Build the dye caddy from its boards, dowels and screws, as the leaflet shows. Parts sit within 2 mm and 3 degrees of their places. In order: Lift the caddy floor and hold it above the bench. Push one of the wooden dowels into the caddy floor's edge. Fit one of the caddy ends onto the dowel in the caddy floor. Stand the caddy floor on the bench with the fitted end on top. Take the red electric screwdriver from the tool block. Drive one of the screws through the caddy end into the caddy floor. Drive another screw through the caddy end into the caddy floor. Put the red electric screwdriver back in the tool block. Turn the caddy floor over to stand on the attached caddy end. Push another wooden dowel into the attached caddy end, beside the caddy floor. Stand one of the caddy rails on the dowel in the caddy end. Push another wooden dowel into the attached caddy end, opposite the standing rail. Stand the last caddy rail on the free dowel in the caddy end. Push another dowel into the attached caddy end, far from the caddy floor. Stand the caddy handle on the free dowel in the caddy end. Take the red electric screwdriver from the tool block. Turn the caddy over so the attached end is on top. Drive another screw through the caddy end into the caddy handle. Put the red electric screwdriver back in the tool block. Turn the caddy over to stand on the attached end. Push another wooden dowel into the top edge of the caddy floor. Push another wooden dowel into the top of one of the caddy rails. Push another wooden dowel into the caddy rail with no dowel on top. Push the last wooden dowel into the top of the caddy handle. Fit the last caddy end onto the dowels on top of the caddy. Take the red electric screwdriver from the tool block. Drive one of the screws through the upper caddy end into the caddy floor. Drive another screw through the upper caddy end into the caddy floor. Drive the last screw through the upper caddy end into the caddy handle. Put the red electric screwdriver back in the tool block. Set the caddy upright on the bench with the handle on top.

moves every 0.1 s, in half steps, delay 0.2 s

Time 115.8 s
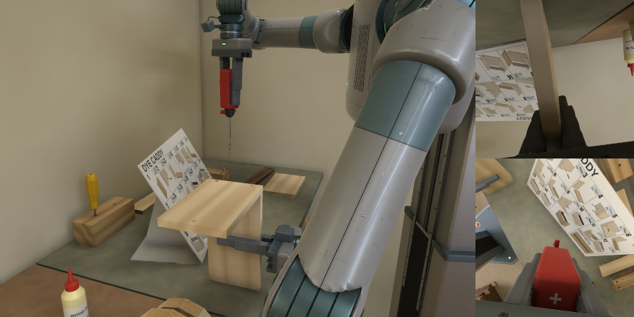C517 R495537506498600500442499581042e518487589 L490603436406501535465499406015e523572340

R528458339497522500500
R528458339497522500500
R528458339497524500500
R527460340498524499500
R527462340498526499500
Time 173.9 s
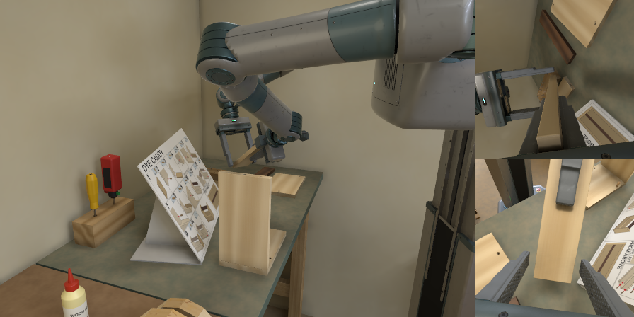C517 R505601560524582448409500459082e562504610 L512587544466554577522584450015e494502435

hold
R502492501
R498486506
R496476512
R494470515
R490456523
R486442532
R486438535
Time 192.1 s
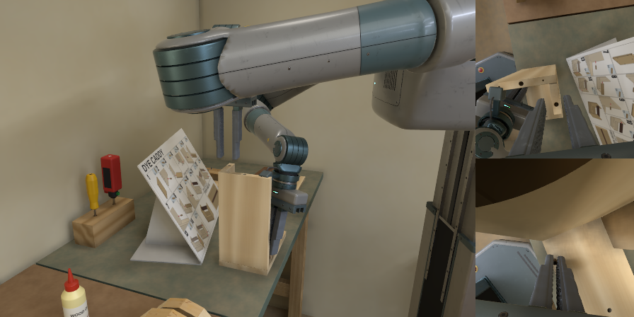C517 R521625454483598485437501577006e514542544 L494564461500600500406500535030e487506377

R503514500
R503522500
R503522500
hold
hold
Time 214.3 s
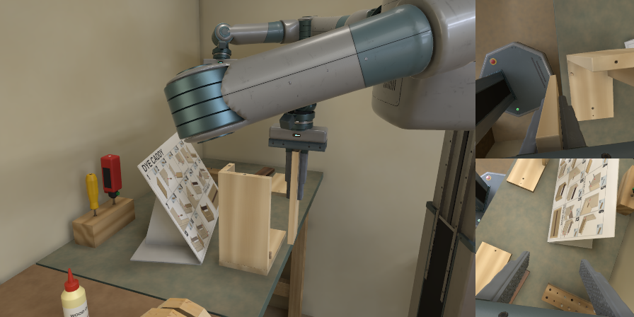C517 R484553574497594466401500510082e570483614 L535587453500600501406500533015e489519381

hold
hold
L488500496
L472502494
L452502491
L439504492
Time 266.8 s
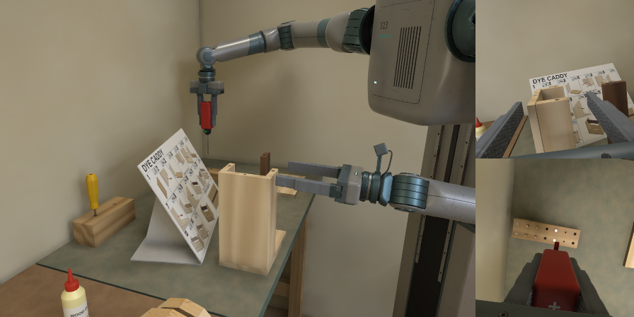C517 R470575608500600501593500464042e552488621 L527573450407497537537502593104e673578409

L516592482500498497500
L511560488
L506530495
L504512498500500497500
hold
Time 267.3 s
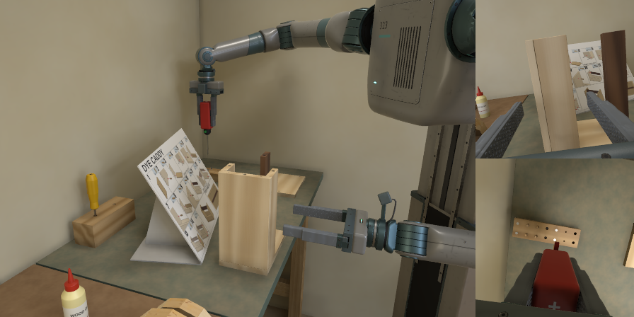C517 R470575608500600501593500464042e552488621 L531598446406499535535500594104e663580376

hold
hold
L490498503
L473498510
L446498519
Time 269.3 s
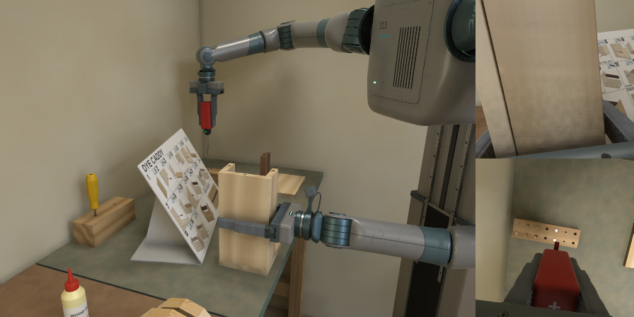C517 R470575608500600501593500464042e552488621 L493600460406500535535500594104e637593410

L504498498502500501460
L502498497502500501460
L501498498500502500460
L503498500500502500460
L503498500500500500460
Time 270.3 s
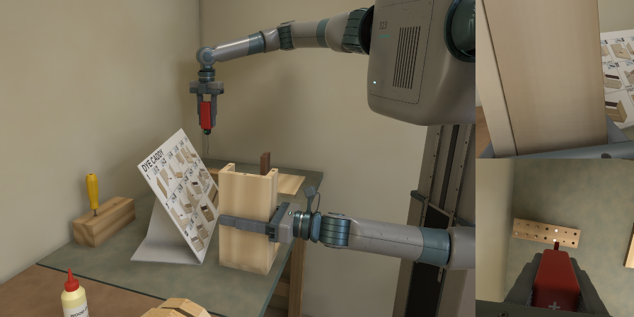C517 R470575608500600501593500464042e552488621 L493600460406500535535500594075e637593409

hold
hold
hold
hold
hold
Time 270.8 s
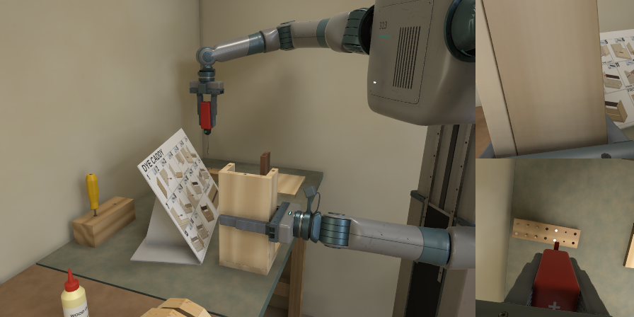C517 R470575608500600501593500464042e552488621 L493600460406500534534500594075e637593409

hold
hold
hold
hold
hold
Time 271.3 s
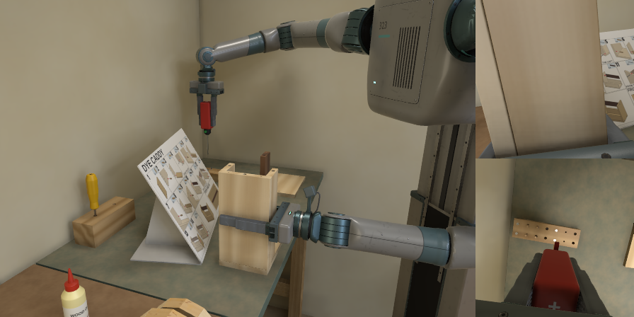C517 R470575608500600501593500464042e552488621 L493600460406500535535500594075e637593409

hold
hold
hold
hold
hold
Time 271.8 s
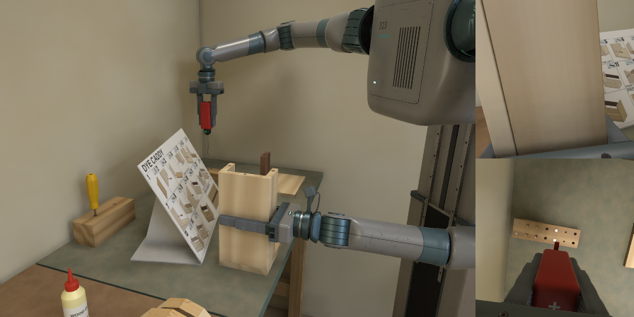C517 R470575608500600501593500464042e552488621 L493600460406500535535500594075e637593409

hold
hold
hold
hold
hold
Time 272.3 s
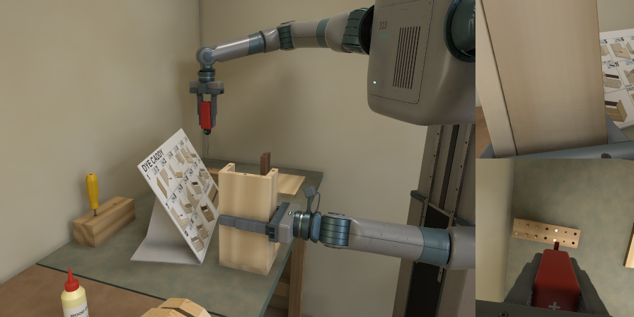C517 R470575608500600501593500464042e552488621 L493600460406500535535500594075e637593409

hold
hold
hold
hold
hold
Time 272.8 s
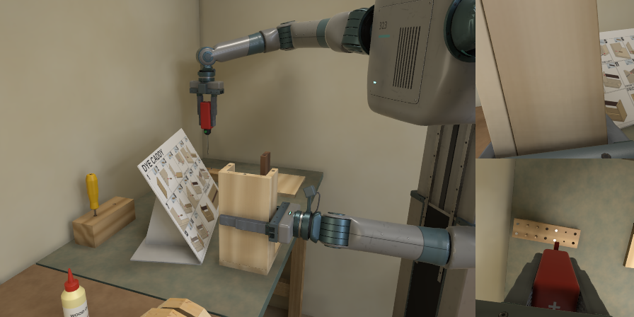C517 R470575608500600501593500464042e552488621 L493600460406500535535500594075e637593409

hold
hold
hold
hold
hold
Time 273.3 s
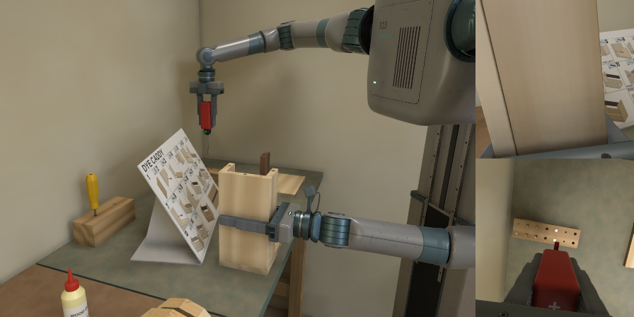C517 R470575608500600501593500464042e552488621 L493600460406500534534500594075e637593410

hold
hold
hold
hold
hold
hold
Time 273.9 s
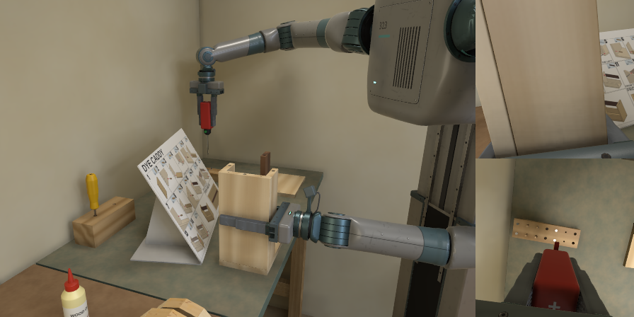C517 R470575608500600501593500464042e552488621 L493600460406500535535500594075e637593409

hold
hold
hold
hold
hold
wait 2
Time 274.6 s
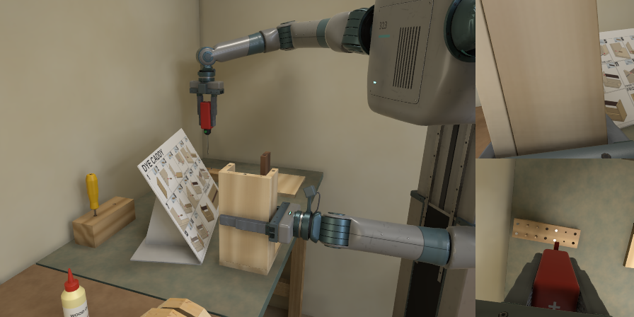C517 R470575608500600501593500464042e552488621 L493600460406500535535500594075e637593409

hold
R506482492
R510468480
R522456447
R535450414
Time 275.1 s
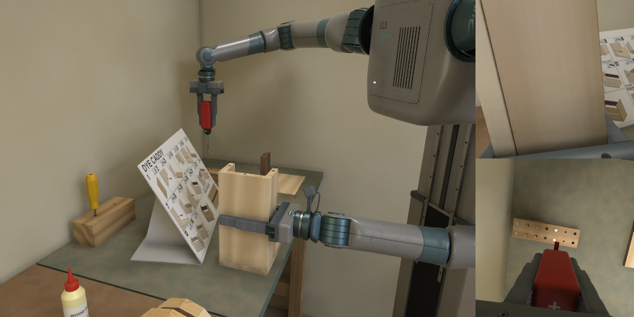C517 R470574608500600501593500464042e552488621 L493600460406501535535500594075e637593410

R547450380
R555452364498500499500
R559460352
R561466348
R561472348e463484482
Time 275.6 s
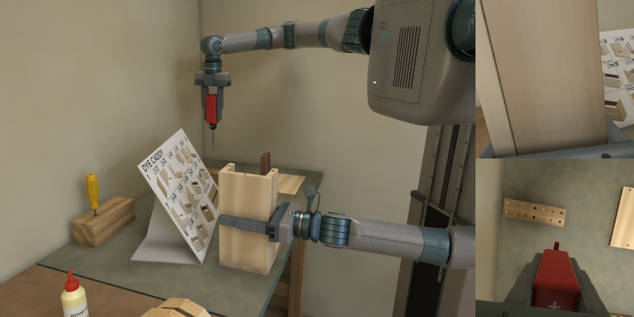C517 R478565586499600501593501464042e555487622 L493600460406500535535500594075e637593410

R559478352e451478478
R552488367e445480476
R544500391e448484473
R531514426 Le495502494
R521522456
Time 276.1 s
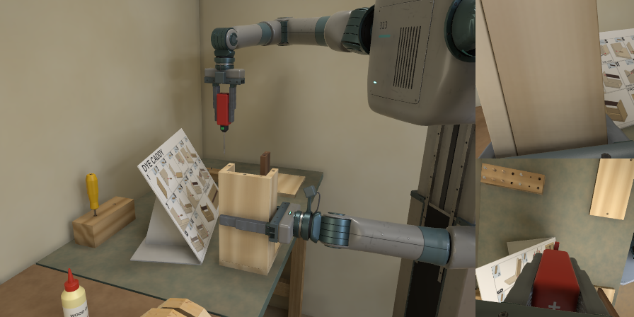C517 R490561555499600501593501464042e547484618 L493600460406501535535500594075e637593410

R511516478
hold
hold
hold
hold
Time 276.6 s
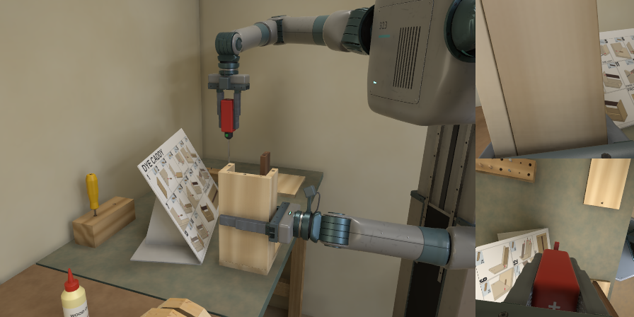C517 R493564548500600500593500464042e541483616 L493600460406500535535500594075e637593409

L501498498
L502498501 B500500502
L500498503502502501500 B499499505
L498498506502504501500 B498497508
L497498508502506501500 B497496510
L496498515500508500500 B497496512
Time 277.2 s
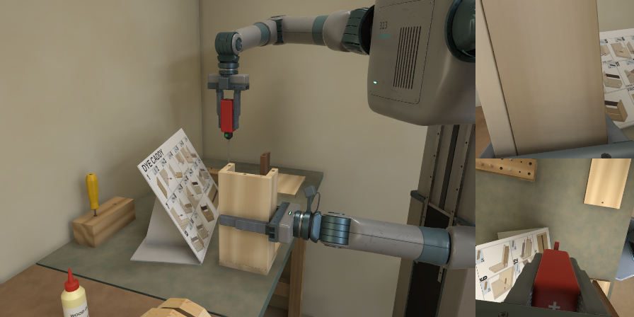C517 R493564547500600500594500465042e540483615 L493600460406500534534500594075e637593410

L496498519502508501500 B496495515
L494498521500510500500 B496494518
L492498524500510500500 B495493520
L492498524500510500500 B495493521
L491498528502512501500 B494493522
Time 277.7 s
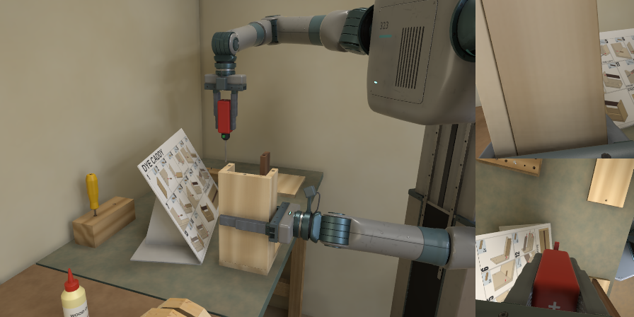C517 R490564544500600500595500470042e534483614 L493600460406500534534500594075e637594411

L491498528500512500500 B494492523
L491498528500512500500 B494492524
L492498531500512500500 B495492524
L490498530500512500500 B495492523
L491498528500512500500 B494492523
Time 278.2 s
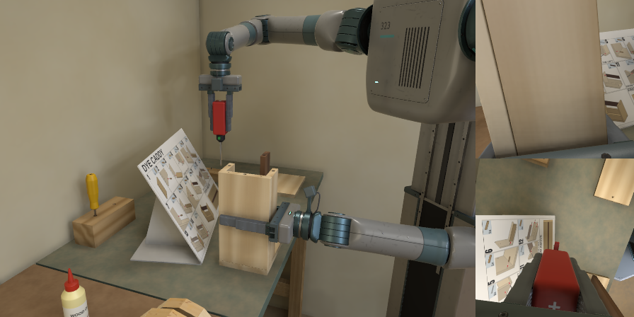C517 R486564537500600500597500477042e525483611 L493600460406500534534500594075e638595413

L491498528500512500500 B494493522
L492498527500510500500 B495493521
L492498524500510500500 B496494519
L492498521500508500500 B496494517
L494498518500508500500 B496495514
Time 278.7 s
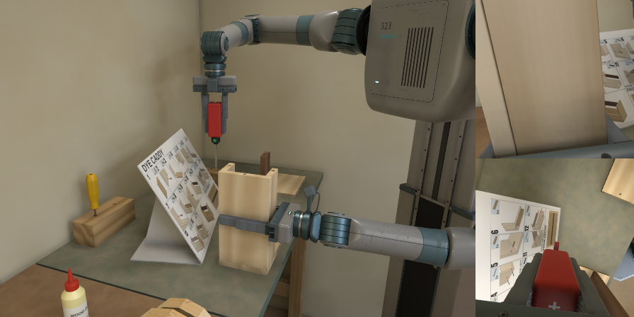C517 R483564530500600500599500485042e515483607 L493600460406500535535500594075e638595414

L496498515500506500500 B497496511
L498498513500506500500 B498497509
L500498510 B499498506
L501498506 B499499503
hold
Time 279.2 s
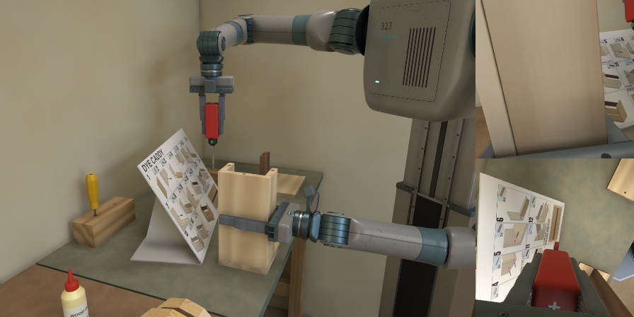C517 R481564526500600500600500490042e509483605 L493600461406500535535500594075e638595415

hold
L503498500
hold
L504498495
L504498491
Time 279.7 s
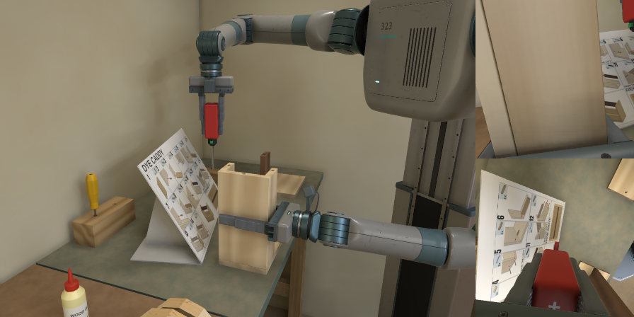C517 R480564526500600500600500491042e509483604 L493600461407500536536500593075e638595414

L504496491502498501500
hold
hold
hold
hold
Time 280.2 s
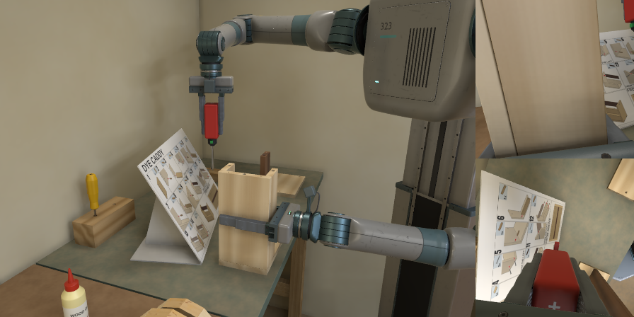C517 R480564526500600500600500491042e509483604 L493600460406500535535500594075e638595413

hold
hold
L503482500
L503468500499500502500
L502454501492500504500
L503450502486500505500
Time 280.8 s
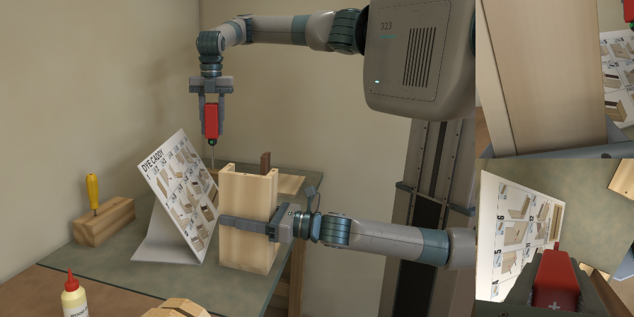C517 R480564526500600500600500491042e509483604 L493600460406500535535500594075e638595414

L505448504476498509500
L505446504466498512500
L505446504462498514500
L505446506459500514500
L506448509459500514500
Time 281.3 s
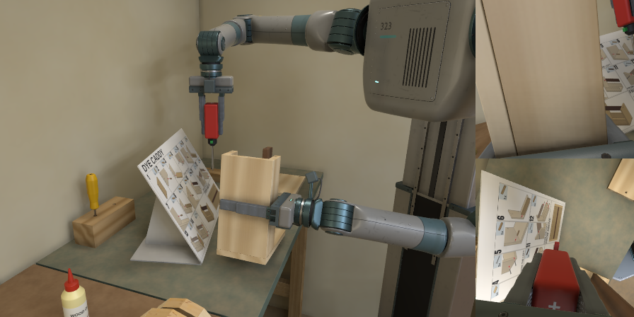C517 R480564526500600500600500491042e509483604 L493590461406500535535517592075e641595425

L506452512458500516500
L509458514459500514500
L510462517459500514500
L510468517459500514500
L510474517458500516500
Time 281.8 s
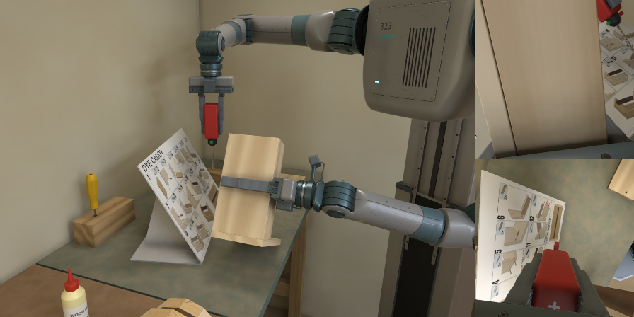C517 R480564526500600500600500491042e509483604 L494580463406500535530550581075e641595430

L511482518458502516500
L511488518458502516500
L512492521458500516500
L512496521456500515500
L512498524456500515500
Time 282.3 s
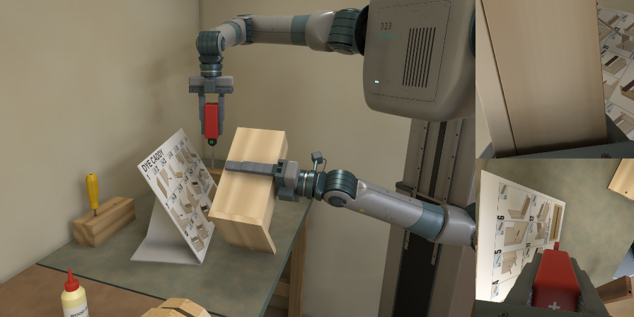C517 R480564526500600500600500491042e509483604 L496576467406500535522577560075e641595429

L512496524456500515500
L512498524456500515500
L514498525456500515500
L515498524456500515500
L514498525456502515500
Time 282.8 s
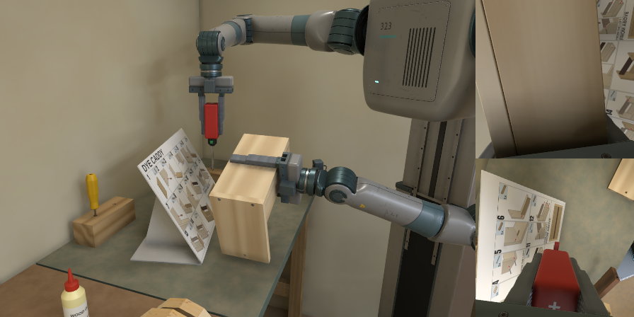C517 R480564526500600500600500491042e509483604 L497576473406499535511594531075e642595429

L514498525456502515500
L512498524455500516500
L512498524455500516500e496500499
L512498524454500515500e496500499
L514498525455500514500e494500498
